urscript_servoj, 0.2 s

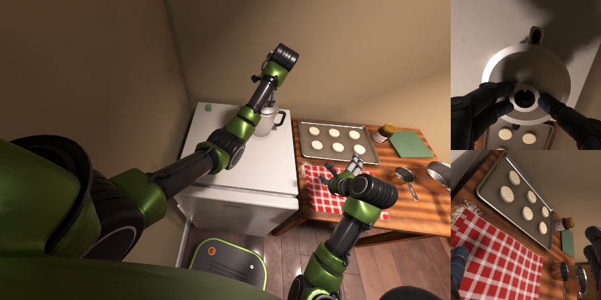R joints 12 -4 133 16 -106 25, 542 -291 968, 84 -19 -51, 36 -52 78, 126, tips 0 -75 146, 12 74 147, -12 74 147. L joints -18 52 69 -21 -88 -150, 747 46 1041, -3 -1 -100, 95 30 -3, 25, tips 0 21 145, 12 -21 147, -12 -20 147. Torso joints 584. Base. Camera 101 22 1577, 52 18 -83, 32 -95 0
servoj([0.2140, -0.0621, 2.3211, 0.2862, -1.8561, 0.4333]) # right
rq_move(0) # right
set_thumb([0.000, -0.075, 0.146]) # right
set_index([0.012, 0.074, 0.147]) # right
set_middle([-0.012, 0.074, 0.147]) # right
servoj([-0.3118, 0.9105, 1.1967, -0.3692, -1.5366, -2.6194]) # left
rq_move(205) # left
set_thumb([0.000, 0.021, 0.145]) # left
set_index([0.012, -0.021, 0.147]) # left
set_middle([-0.012, -0.020, 0.147]) # left
set_torso([0.584])
set_base([0.000, 0.000, 0.0000])

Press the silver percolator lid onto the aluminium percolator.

servoj([-0.3120, 0.9008, 1.1937, -0.3697, -1.5238, -2.6144]) # left
rq_move(234) # left
set_thumb([0.000, 0.008, 0.141]) # left
set_index([0.012, -0.010, 0.144]) # left
set_middle([-0.012, -0.006, 0.142]) # left
set_base([0.000, 0.000, -0.0002])
